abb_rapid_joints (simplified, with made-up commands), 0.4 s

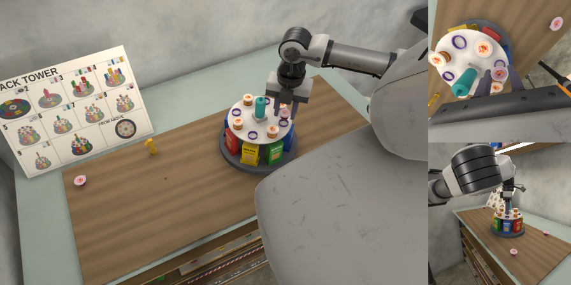R joints 83 103 -78 125 -72 92 89, 597 -118 172, -1 0 -100, -71 -71 1, 35. Torso joints 604. Base. Camera 82 297 862, 58 -22 -78, -42 -91 -6
MoveAbsJ [83.2,102.9,-77.9,125.4,-72.4,92.4,89.0], v10, fine, tool0;
g_MoveTo 34.7;
Set_torso [604.0];
Set_base [0.0,0.0,0.0];

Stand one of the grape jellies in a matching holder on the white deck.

MoveAbsJ [83.3,102.5,-78.7,125.6,-73.0,91.9,89.0], v10, fine, tool0;
g_MoveTo 31.0;
